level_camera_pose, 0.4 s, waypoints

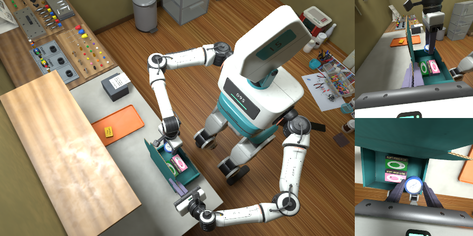R 16 1226 465, 0 100 0, -59 0 81, 59. L 31 1176 284, -50 50 70, 81 0 58, 2. Base. Camera 2120, 4 89 46, 100 -4 0
R504806366500600500441500581059 L508794321450550570581500558002 B500500500

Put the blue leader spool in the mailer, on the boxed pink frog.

R515809351500600499441501581055 L508794321450550570581500558000
